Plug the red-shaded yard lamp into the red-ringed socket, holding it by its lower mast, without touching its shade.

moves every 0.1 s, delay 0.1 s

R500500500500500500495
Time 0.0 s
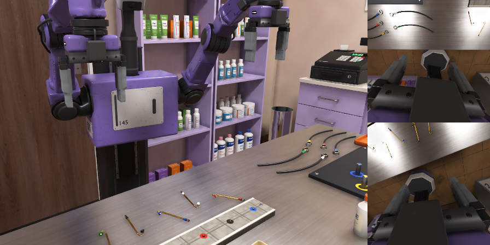C518 R454536402500600500412500453094e412502472 L553520456500600500412500453094e526509523

R505501501502505499500
R512503502504512496492
R524507503507522493500
R535511504510532490492 L500500500
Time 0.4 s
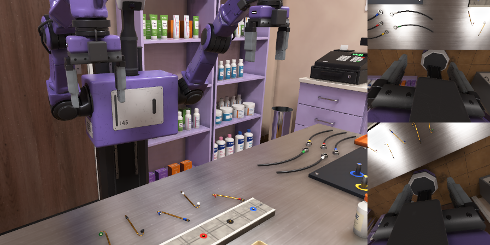C518 R456537403502600502409503460081e413503471 L553520456500600500412500452094e526509523

R543515504513538489500
R548517505514541488491
R551518504514542487500
R553519504514543487492
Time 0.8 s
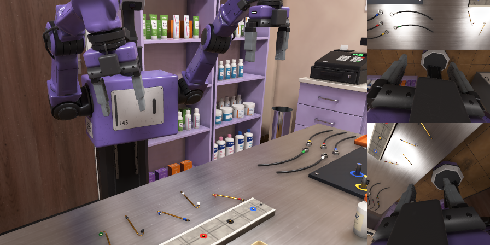C518 R470542404518598512402517503064e417507468 L553520456500600500412500453094e526509523

R554520503514543487500
R554521503514543487491
R553523502514542487500
R552525501513542487492
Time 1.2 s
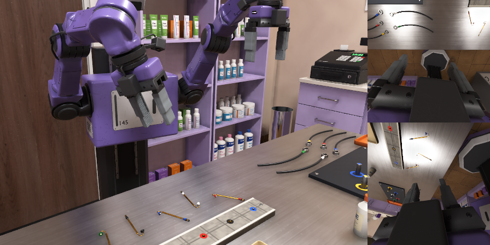C518 R488549406538591514419526552047e422508467 L553520456500600500412500453094e526509523

R550526500513542487500
R549527500513543487492
R546529499513543487500
R543530499513543487500e516498518
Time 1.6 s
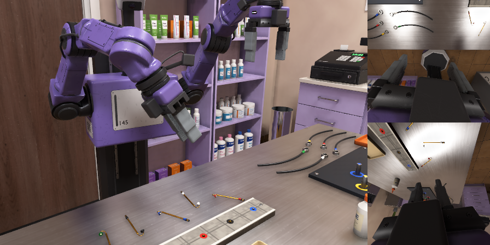C518 R505557406555583505457523587031e426508471 L553520456500600500412500453094e526509523

R539532498513543487500e511498513
R535533498513543487500e507499508
R531536498512540488500e509503505
R527539499510535490500e511507502
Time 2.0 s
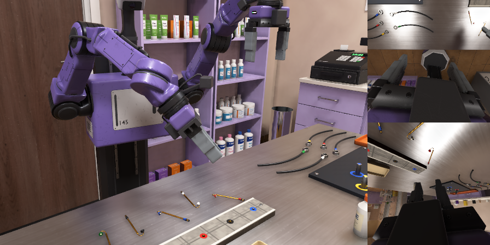C518 R519568406565575488507510599031e431508476 L553520457500600500412500453094e526508523

R522537500507525492500
R516531501504515495500
R509521500
hold
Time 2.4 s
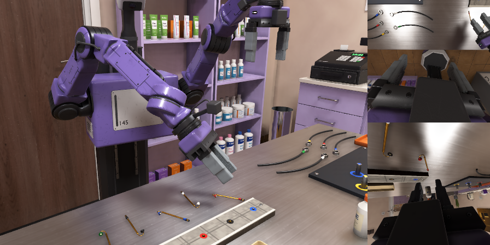C518 R526580406566571476535500594031e435511476 L553520456500600500412500453094e526509523

R501504500
hold
hold
R503511500500500500487
R505520499500500500482
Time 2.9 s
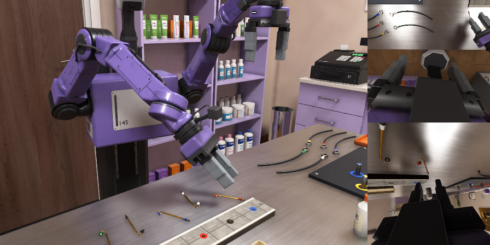C518 R526582406566571475535500594031e436512475 L553520456500600500412500453094e526509523

R506525498
R505520497
R503513499
R501508500
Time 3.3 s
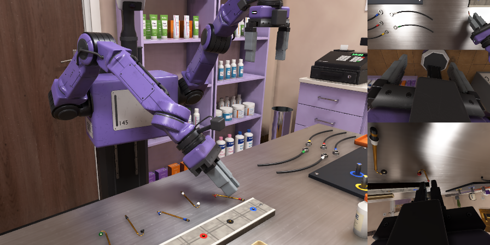C518 R528588405566571475535500594013e437515473 L553520456500600500412500453094e526509523

hold
R500502500
hold
hold
R500501499500501500487
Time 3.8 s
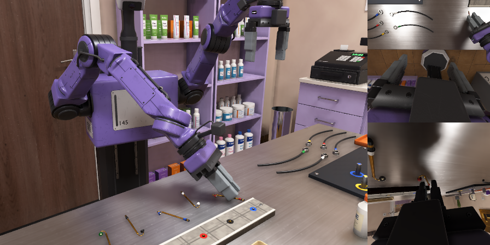C518 R529590405566571475535500594013e438516472 L553520457500600500412500453094e526509523

hold
hold
hold
R500498500
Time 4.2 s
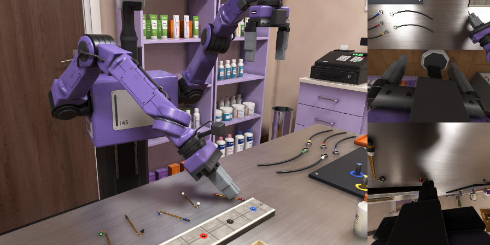C518 R528590405566570474536500593001e438516472 L553520457500600500412500453094e526509523

R500494500
R500485500
R500476500e496492505
R500476501e494493503
R500484501e495495501
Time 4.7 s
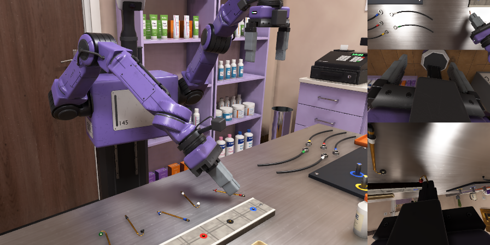C518 R529587405566571474536500593001e437515473 L553520456500600500412500453094e526509523

R500493500
hold
hold
hold
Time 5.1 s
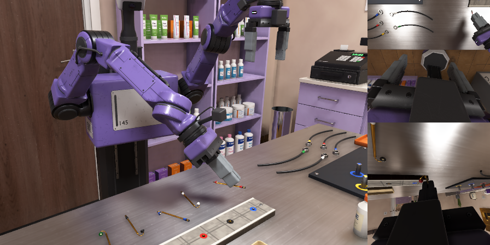C518 R529583405566571475536500593001e436513474 L553520456500600500412500453094e526509523

R499497498495494503500
R498494496489488506500
R496490492481479510500
R494488489476474512500
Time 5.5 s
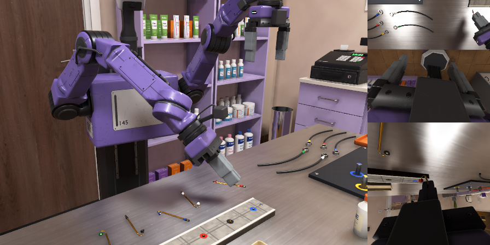C518 R528581404565571475529508596001e436513473 L553520456500600500412500453094e526509523

R492486486473470513500
R491486485472469514500
R490487484471468514500
R489489484471469515500
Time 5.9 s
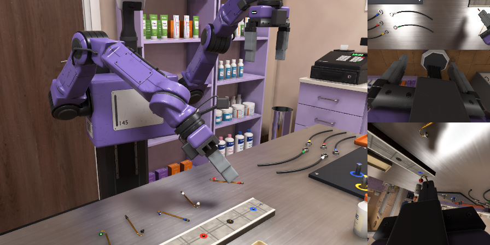C518 R526577399563573474492539592001e434514471 L553520456500600500412500453094e526509523

R488490483471469515500
R488491482471469515500
R487493481471469514500
R487494481472469514500
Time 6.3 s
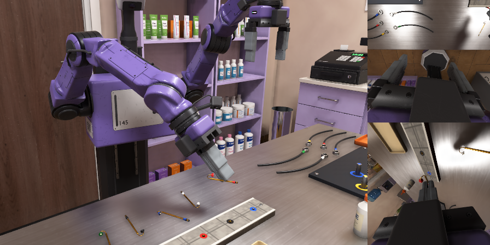C518 R522574394560574472454562564001e431514468 L553520456500600500412500453094e526509523

R487495480472469514500
R486496480471468515500
R486498479471468515500
R486500479471468515500
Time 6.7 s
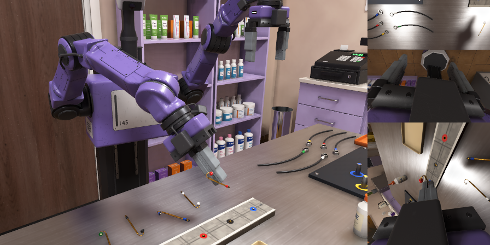C518 R518572387559574469428566520001e427515463 L553520456500600500412500453094e526509523

R486501479471469514500
R487502479471469514500
R487504480471469514500
R488505480471469515500
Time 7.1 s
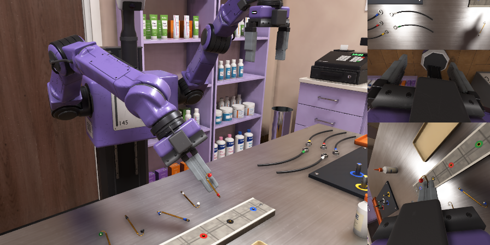C518 R513572380559573466420552470001e423518458 L553520456500600500412500453094e526509523

R488508481471469515500
R489508481472469514500
R490511482474472513500
R491513484477475511500
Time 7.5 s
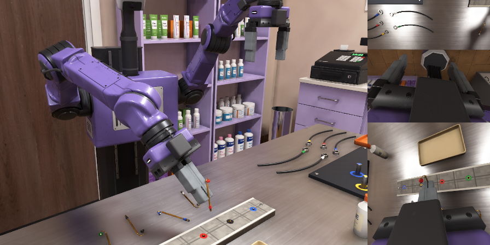C518 R509575373560571463432522430001e418521453 L553520456500600500412500453094e526509523

R493516487483482508500
R495517490489488505500
R497512494
hold
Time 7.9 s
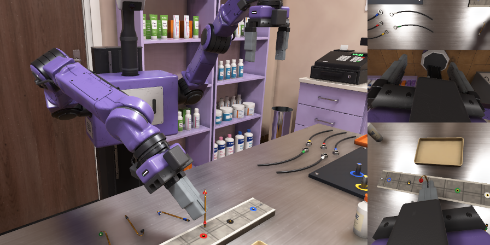C518 R507580369562569463447501415001e415526449 L553520456500600500412500453094e526509523

hold
hold
R500502501499500501500
R501505501
R501506501
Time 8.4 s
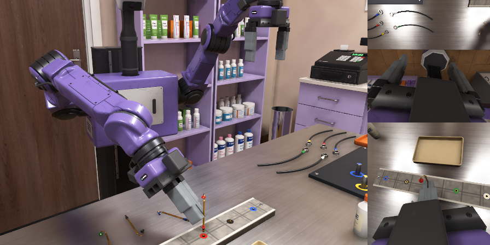C518 R507581369562569462448500415001e415527448 L553520456500600500412500453094e526509523

R500506501499500500500
R500506500
R499506500
R500504500
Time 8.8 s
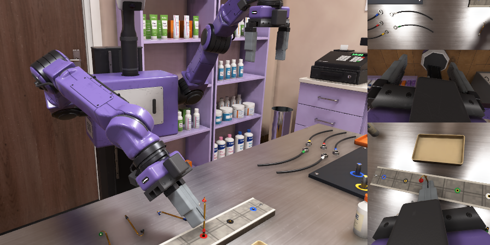C518 R507583369561569462448499415001e415527448 L553520456500600500412500453094e526509523

R500504500
hold
hold
R500505500
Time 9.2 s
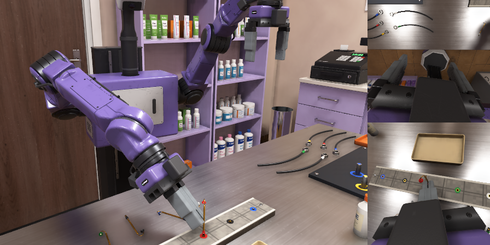C518 R507584369562568461448499415001e415528448 L553520457500600500412500453094e526509523

R500507500
R500509500
R500509500
hold
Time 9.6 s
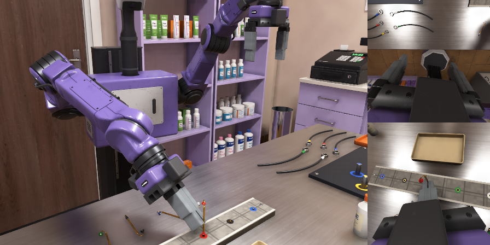C518 R507585369562568461448499415001e415528448 L553519457500600499412500453094e526509523

R500506500
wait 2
R500502500
R500500500
hold
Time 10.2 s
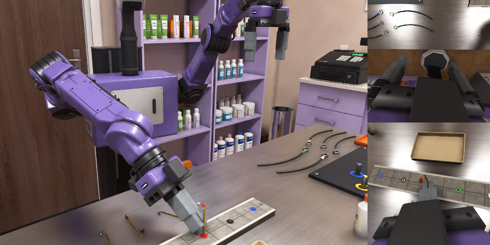C518 R507586369562568461448499415001e415528447 L553520457500600499412500453094e526509523

hold
hold
hold
R500501500500500500521
hold
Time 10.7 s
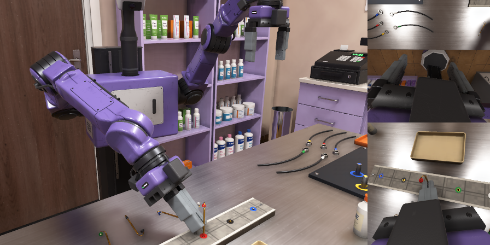C518 R507586369562569461448499415001e415528447 L553520456500600500412500453094e526509523

hold
hold
R499499501500500500508
R495494504
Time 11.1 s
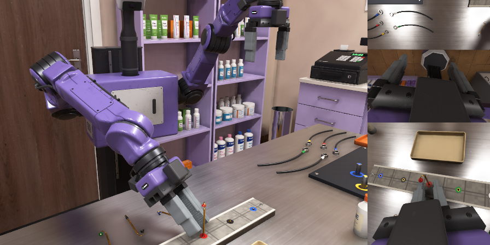C518 R507586369562569461448499415030e415528447 L553520456500600500412500453094e526509523

R488486507500500500510
R480475513
R473463517500500500510
R470452520
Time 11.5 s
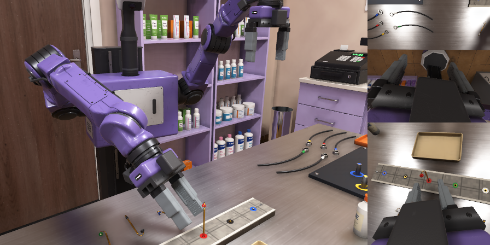C518 R503581371562568461448499415050e412524449 L553520456500600500412500453094e526509523

R471446519
R478447515
R484455510
R492470505
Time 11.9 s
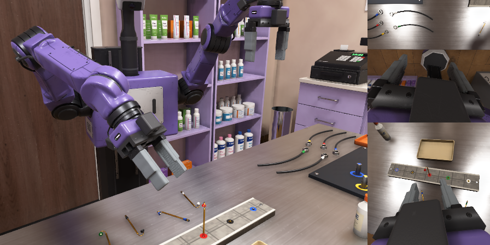C518 R494564377562568461448499415050e401513456 L553520457500600500412500453094e526509523

hold
hold
hold
hold
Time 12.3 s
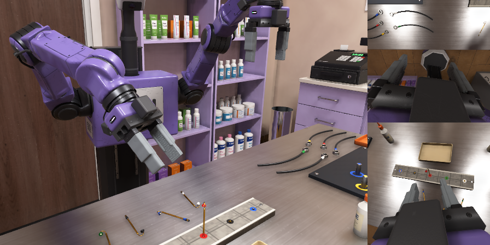C518 R492558378561569461448499415050e400510458 L553520456500600500412500453094e526509523

hold
hold
hold
hold
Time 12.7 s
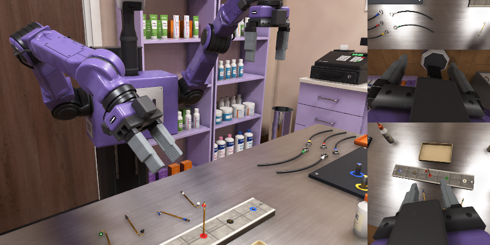C518 R492558378561569461448499415050e400510458 L553520456500600500412500453094e526509523

hold
hold
hold
hold
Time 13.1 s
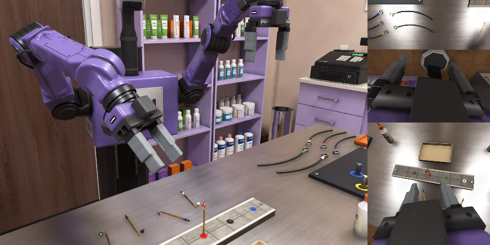C518 R492558378561569461448499415050e400510458 L553520456500600500412500453094e526509523

done
